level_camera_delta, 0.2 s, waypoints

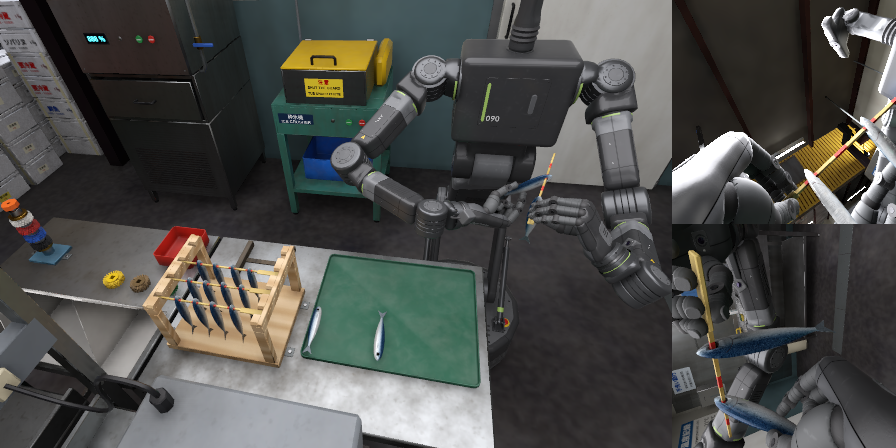R 390 593 719, 72 -39 57, 65 67 -37, 7, tips 15 32 124, 15 62 125, 7 45 62, -11 43 56, -22 42 51. L 377 544 596, -80 18 58, 6 98 -21, 0, tips 15 -39 124, 21 -54 126, 4 -51 125, -13 -48 122, -27 -49 109. Base. Camera 876, -4 68 73, 100 7 0

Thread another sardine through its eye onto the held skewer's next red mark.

R487501478500500500493t501509498i501491497m500500500r500500500l501499501 L500500500500500500501t500484494i500508497m500505497r501502499l500500500
